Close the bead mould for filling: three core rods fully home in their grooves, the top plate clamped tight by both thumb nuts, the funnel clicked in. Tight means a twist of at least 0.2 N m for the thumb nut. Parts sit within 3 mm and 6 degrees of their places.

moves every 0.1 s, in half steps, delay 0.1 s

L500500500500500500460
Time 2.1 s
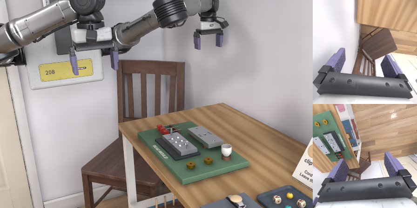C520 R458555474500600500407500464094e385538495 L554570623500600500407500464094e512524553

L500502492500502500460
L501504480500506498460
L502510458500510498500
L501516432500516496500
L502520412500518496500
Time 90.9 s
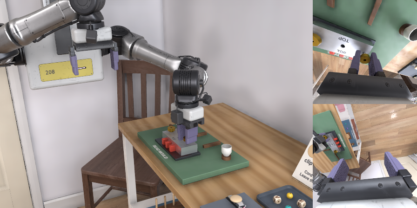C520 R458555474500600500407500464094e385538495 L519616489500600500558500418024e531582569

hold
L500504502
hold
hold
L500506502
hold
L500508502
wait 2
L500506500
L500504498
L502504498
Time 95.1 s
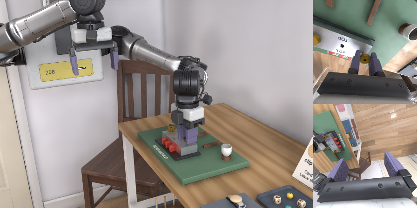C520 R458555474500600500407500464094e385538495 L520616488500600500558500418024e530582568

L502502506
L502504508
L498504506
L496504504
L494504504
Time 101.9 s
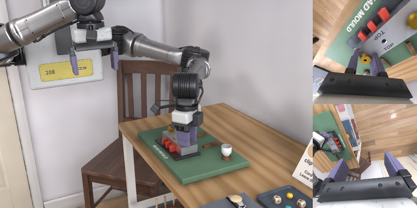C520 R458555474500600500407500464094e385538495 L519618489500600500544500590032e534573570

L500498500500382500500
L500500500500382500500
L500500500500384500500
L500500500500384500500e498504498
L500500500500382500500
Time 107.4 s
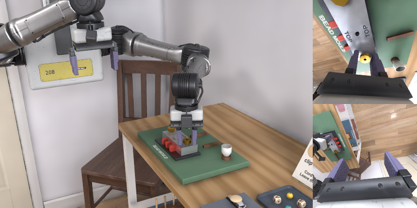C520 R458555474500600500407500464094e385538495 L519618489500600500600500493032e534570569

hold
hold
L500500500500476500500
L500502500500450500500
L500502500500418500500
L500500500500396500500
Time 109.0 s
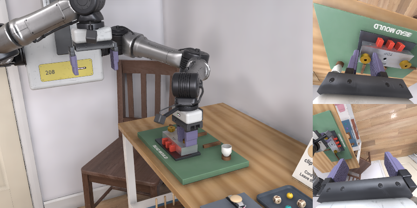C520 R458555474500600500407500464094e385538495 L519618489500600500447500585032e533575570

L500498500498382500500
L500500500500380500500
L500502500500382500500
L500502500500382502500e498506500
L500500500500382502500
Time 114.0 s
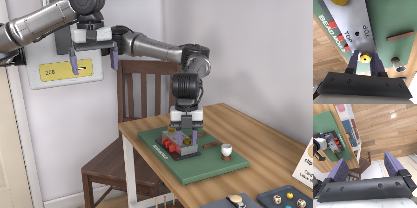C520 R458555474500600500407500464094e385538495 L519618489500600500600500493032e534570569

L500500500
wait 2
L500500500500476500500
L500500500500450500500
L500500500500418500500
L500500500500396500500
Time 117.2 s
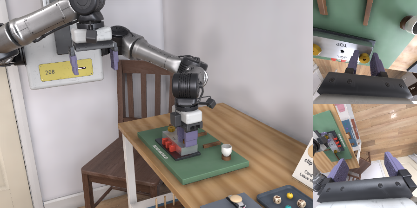C520 R458554474500600500407500464094e385538495 L519618489500600500552500415032e531582569

L498500500500434500500
L500500500500484500500
L500500500500534500500e506490502
L502500500500578500500
L502500500500604500500
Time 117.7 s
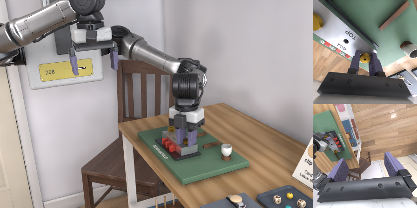C520 R458555474500600500407500464094e385538495 L519618489500600500580500440025e530584569

L502500500500618498500
L502500500500620500500
L502500498500620500500e506482502
L504500498500620500500
L504500498498620500500
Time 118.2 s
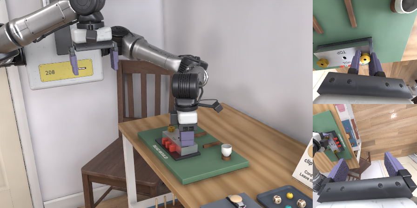C520 R458555474500600500407500464094e385538495 L519618490500600500495500400024e531581569

L504500496498620500500
L502500496498620498500
L502500496500622498500e504482500
L502500496500620500500
L502500496500620500500
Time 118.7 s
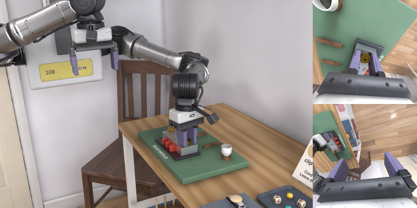C520 R458555474500600500407500464094e385538495 L519618490500600500411500455024e533578570

L500500496498620500500
L500500496498620500500
L500500496498620500500
L500500496500622500500e502486498
L500500496500622500500
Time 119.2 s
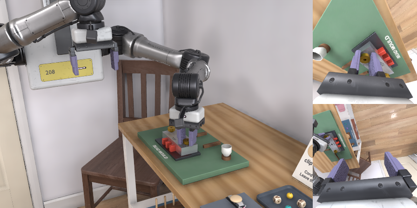C520 R458555474500600500407500464094e385538495 L519618490500600500416500554024e533576570

L498500496500620500500
L498500496498620500500
L498500498498620500500
L498500498500620500500e502488500
L498500498500620500500
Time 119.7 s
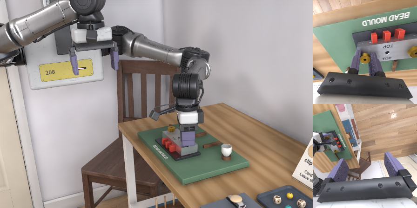C520 R458555474500600500407500464094e385538495 L519619490500600500495500600024e534574570

L498500498500620500500
L498500498500620500500
L498500500500618500500
L498500500500614500510e502490500
L500500500500596500508
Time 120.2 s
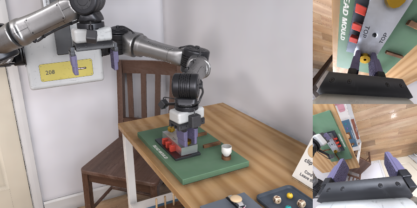C520 R458555474500600500407500464094e385538495 L519619489500600500590500544024e534572570

L500500500500570500500
L500500500500538500500
hold
hold
hold
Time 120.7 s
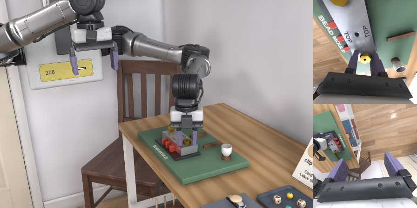C520 R458555474500600500407500464094e385538495 L519619489500600500600500493032e534571570

hold
hold
L500500500500476500500
L500500500500450500500
L500500500500418500500
L500500500500396500500e500500500
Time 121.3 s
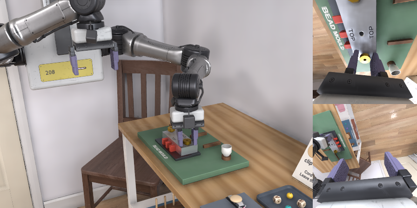C520 R458555474500600500407500464094e385538495 L519619489500600500599500516032e534571570

L500500500500386500500
L500500500500382500500
L500500500500382500500
L500500500500382500500
L500500500500382500500e500502502
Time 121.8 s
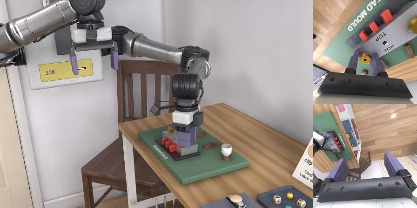C520 R458555474500600500407500464094e385538495 L519619489500600500538500592032e534573570

L500500500500382500500
L500500500500380500500
L500502500500380500500
L500500500500382500500
L500500500500382500500e498506500
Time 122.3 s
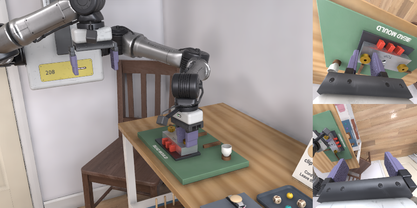C520 R458555474500600500407500464094e385538495 L519619489500600500439500579032e533574570

L500500500500382500500
L500500500500382500500
L500500500500382500500
L500500500500382500500e498506500
L500500500500382500500
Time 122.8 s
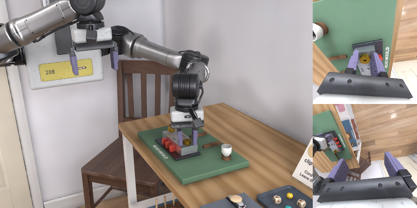C520 R458555474500600500407500464094e385538495 L519619489500600500401500487032e533577570

L500500500498382500500
L500500500498380500500
L498500500500382502500e498510502
L500500500500382502500
L500500498500380500500
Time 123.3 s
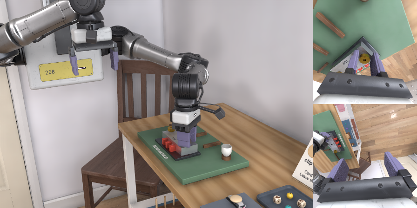C520 R458555474500600500407500464094e385538495 L519619489500600500461500408032e532580570

L500500500500380500500
L500500500500382500500e496510500
L500500500500382500500
L500500500500386500481
L500502500500406500500
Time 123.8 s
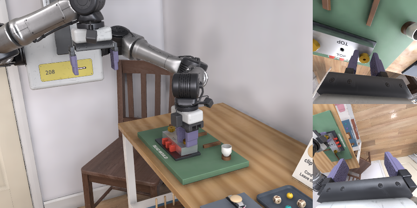C520 R458555474500600500407500464094e385538495 L519618489500600500552500415032e531582569

L500500500500434500500
L500500500500484500500e502496500
L502500500500530500500
L502500500500572500500
L502500500500600500500
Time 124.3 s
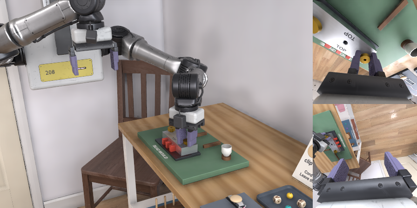C520 R458555474500600500407500464094e385538495 L519619489500600500577500436024e530584569

L502500498500612500500
L502500498500614500500e506482500
L502500498500612500500
L502500498500614500500
L502500498500612500500
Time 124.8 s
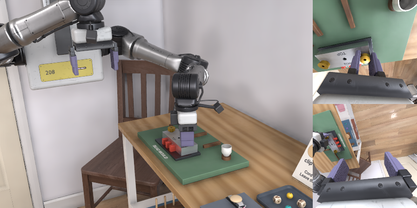C520 R458555474500600500407500464094e385538495 L519619490500600500491500400024e532581569

L502500498498614500500
L502500498498614500500
L502500496498612498500e504484498
L502500496500612498500
L502500496500614500500
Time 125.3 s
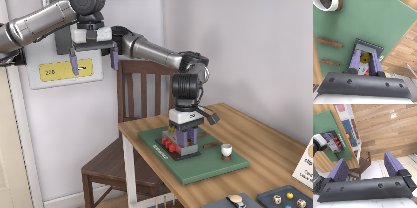C520 R458555474500600500407500464094e385538495 L519619490500600500412500453024e533578570

L500500496500614500500
L500500496498614500500
L500500496498614500500e504488502
L500500496500612500500
L500500496500612500500
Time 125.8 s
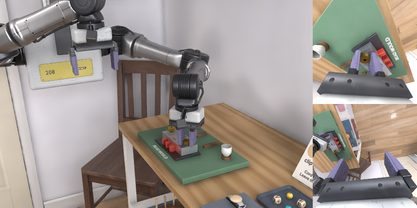C520 R458555474500600500407500464094e385538495 L519619490500600500412500548024e533576570

L500500498500614500500
L500500498498614500500
L500500498498612500500e504488502
L502500498500592500500
L502500498500566500500
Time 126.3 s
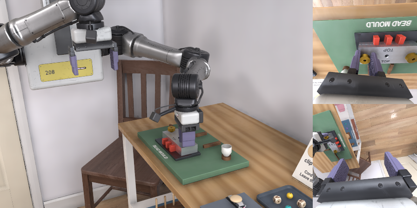C520 R458555474500600500407500464094e385538495 L519619490500600500490500600025e534574570

L500500498500538500500
hold
hold
hold
L500500498498516500500
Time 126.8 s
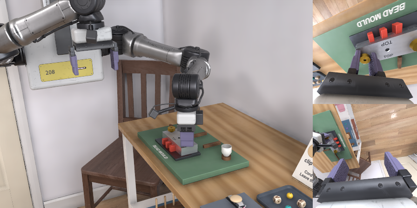C520 R458555474500600500407500464094e385538495 L519619490500600501513500599025e534573570

L500500498498530500500
L500500498500538500500
L500498498500536500500
L498498498500522500500
hold
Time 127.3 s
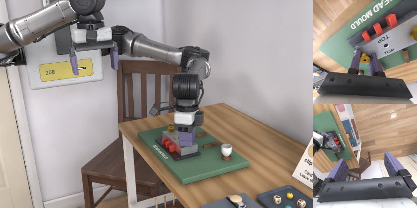C520 R458555474500600500407500464094e385538495 L519619489500600500537500593024e534573570

hold
L500500498500502500512
hold
L500500500
hold
hold
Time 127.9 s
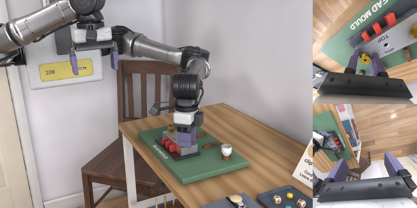C520 R458555474500600500407500464094e385538495 L519619489500600500538500592034e534573570

hold
hold
hold
L500488500
L504476498500498500506
L529470489498492500500
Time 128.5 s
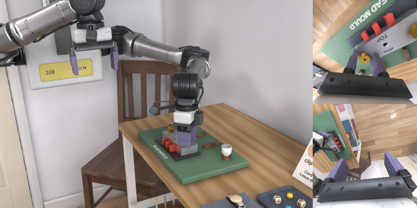C520 R458555474500600500407500464094e385538495 L519617489500600500538500592036e534573570

L555476481500484500500
L581486474500470500500
L596494469500458500500
L598500467500456500500
L586500470500462498500
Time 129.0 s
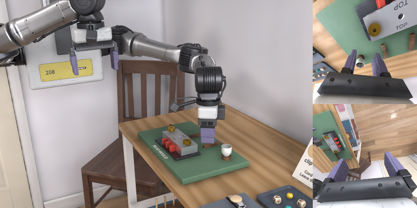C520 R458555474500600500407500464094e385538495 L537613484499600500515500599042e532569566

L557506481500474498500
L531512490500486498500
L512514497
hold
hold
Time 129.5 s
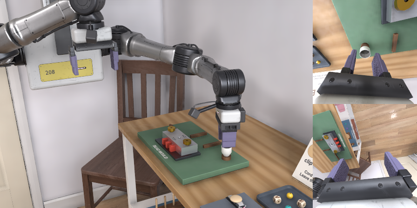C520 R458555474500600500407500464094e385538495 L548615480500600500499500600042e526568559

hold
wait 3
L500510500
L500520502
L498526502
L500524500
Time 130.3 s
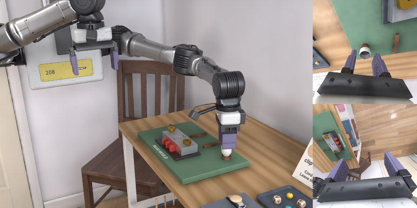C520 R458555474500600500407500464094e385538495 L548617480500600500499500600042e526569559

L500518498
L500512500
hold
hold
hold
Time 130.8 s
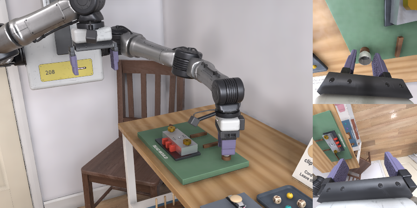C520 R458555474500600500407500464094e385538495 L547621480500600500499500600042e525571559

L500500498500500500475
hold
hold
hold
hold
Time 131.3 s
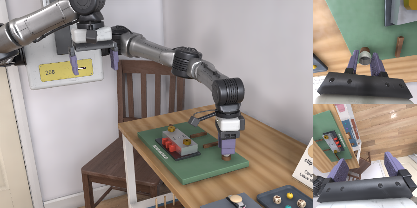C520 R458555474500600500407500464094e385538495 L547621480500600500499500600029e525571559

hold
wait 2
L500488500
L500474502e508482504
L498450502e512468509
L492438506e515470517
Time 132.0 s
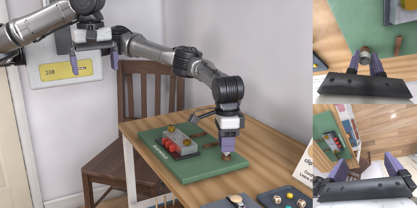C520 R458555474500600500407500464094e385538495 L547619480500600500499500600028e526570559

L471444519e528480533
L448466535
L425488550
L413498558
L407502559500500502500
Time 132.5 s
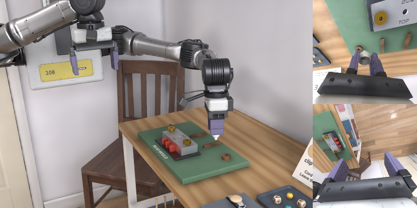C520 R458555474500600500407500464094e385538495 L538608486501600500499500600028e534566568

L409502560
L415504556
L425508548
L452518532
L477522513
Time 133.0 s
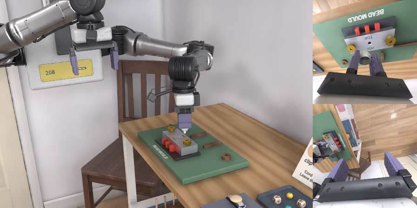C520 R458555474500600500407500464094e385538495 L516608501500600499499501600028e540570579

L494518502
L500510500
hold
L500502500
hold
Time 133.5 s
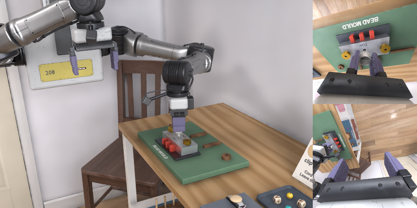C520 R458555474500600500407500464094e385538495 L513612503500600500499500600028e540571580

hold
hold
L500502500
L500504498
L500508498
L500510498
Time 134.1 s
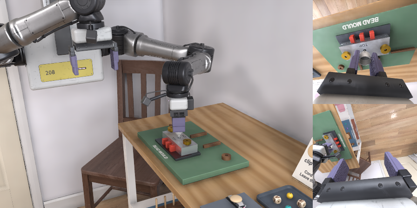C520 R458555474500600500407500464094e385538495 L513612502500600500499500600028e540572579

L500510500
L500508500
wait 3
L500506500
L500504498
hold
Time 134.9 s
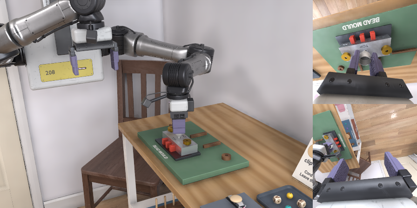C520 R458555474500600500407500464094e385538495 L513613502500600500499500600028e540572579

L502504500
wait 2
L502504502
hold
L500502502
L498502502
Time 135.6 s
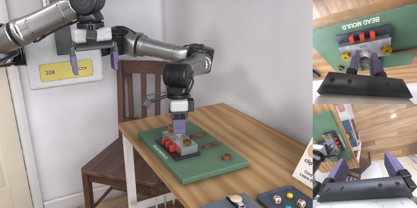C520 R458555474500600500407500464094e385538495 L514614502500600500499500600028e540572580

hold
L498500500
L496500498
hold
L498500498
L498500496
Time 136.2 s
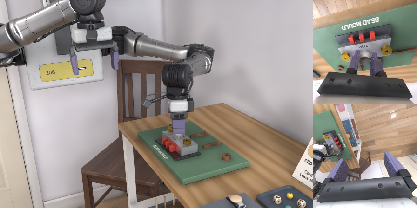C520 R458555474500600500407500464094e385538495 L513614502500600500499500600028e540572579

hold
L500500496
L500500498
hold
L498502500
L498504500
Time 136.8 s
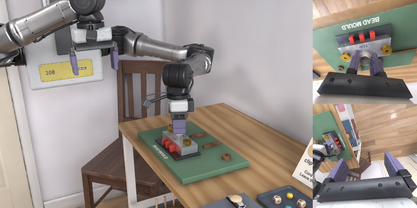C520 R458555474500600500407500464094e385538495 L514614502500600500499500600028e540572579

hold
L498506500
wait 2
L500504500
hold
L500502502
Le502492502
L498498500
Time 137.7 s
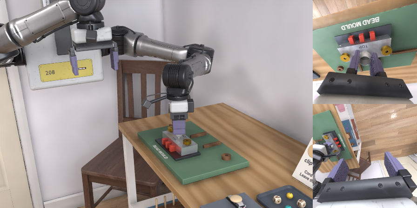C520 R458555474500600500407500464094e385538495 L513614502500600500499500600028e540573580

L496500500
hold
L496500498
L496500496
hold
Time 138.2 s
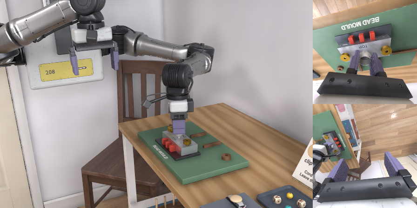C520 R458555474500600500407500464094e385538495 L513614502500600500499500600028e540572580

L498500496
L500500494
hold
L502500496
hold
L502500498
L502498500
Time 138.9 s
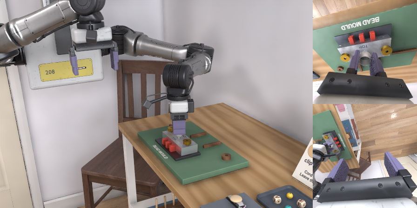C520 R458555474500600500407500464094e385538495 L514614502500600501499499600028e540572579

hold
L500500500
L498500498
hold
hold
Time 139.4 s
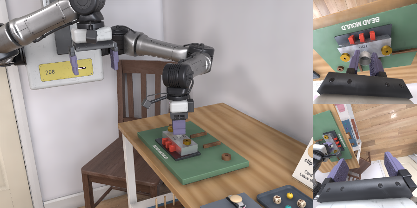C520 R458555474500600500407500464094e385538495 L514614502500600500499500600028e540572580

L500502498
hold
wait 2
L500506500
L500512500
L500516500
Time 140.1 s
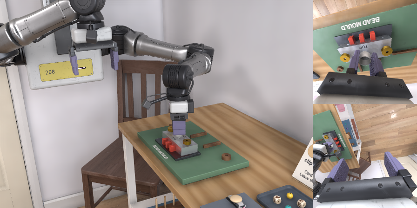C520 R458555474500600500407500464094e385538495 L514615502500600500499500600028e540572579

L500516500
L500522500
L500526500
L498526500
hold
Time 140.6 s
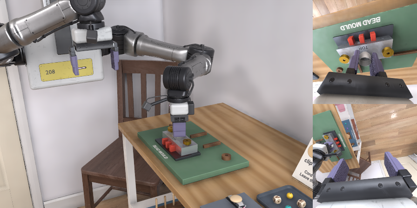C520 R458555474500600500407500464094e385538495 L514616502500600500499500600029e540573580

hold
L498514500
L498510500
L498504500
L498500500
L498496498
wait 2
L498498500500500500514
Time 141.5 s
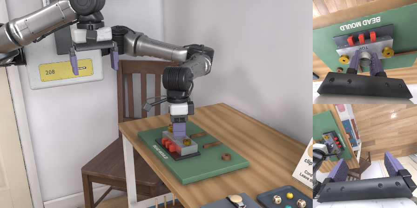C520 R458555474500600500407500464094e385538495 L514616502500600500499500600028e540573580

L500500500
hold
L500500500500500502500
hold
hold
